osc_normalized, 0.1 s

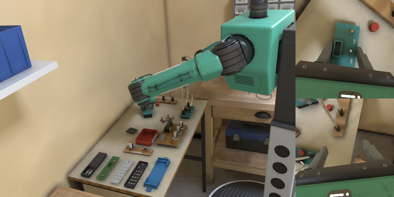R 570 -213 124, 45 32 -84, 58 -81 0, 88. L 699 39 32, 32 -35 -88, -75 -66 -1, 58. Base. Camera -338 1208 887, 59 -67 -45, -78 -61 -11

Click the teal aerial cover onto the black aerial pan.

[0.000, 0.000, 0.000, 0.000, 0.000, 0.000, -0.59, 0.001, 0.001, -0.010, 0.006, -0.004, 0.000, 0.13, 0.000, 0.000, 0.000]
